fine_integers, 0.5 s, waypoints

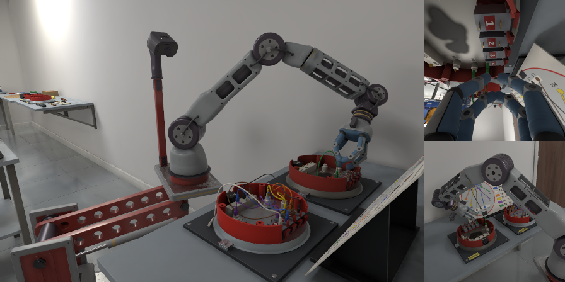R 696 -417 108, -65 -26 -72, 37 -93 1, 10, tips 19 -13 147, 18 13 146, -18 7 145, -18 -3 145. Base. Camera 23 -1037 414, 34 90 -27, 93 -36 -2
69649,-41740,10773,27306,5221,-11077,996,1883,-1278,14650,1842,1318,14631,-1842,658,14494,-1842,-252,14501,0,0,0

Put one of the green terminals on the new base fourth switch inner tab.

68642,-40829,8817,27306,5222,-11080,1062,1888,-1284,14648,1842,1363,14672,-1842,-3251,11463,-1842,3683,11272,-1,-1,-1
